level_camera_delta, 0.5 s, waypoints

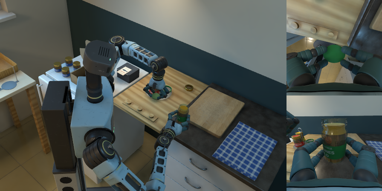R 253 996 1028, 51 0 86, 86 0 -51, 49, tips 18 -32 130, 19 34 131, -19 34 131, -19 -32 131. L 120 986 1168, 0 100 0, 90 0 -43, 28, tips 19 22 109, 19 -22 109, -19 -22 109, -19 22 109. Base. Camera 1158, 3 64 77, 100 -5 0

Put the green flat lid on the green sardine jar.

R500500500500500500485t500540482i500442463m500442463r500555464 L597439405500512500485t500496498i500505497m500505497r500496498
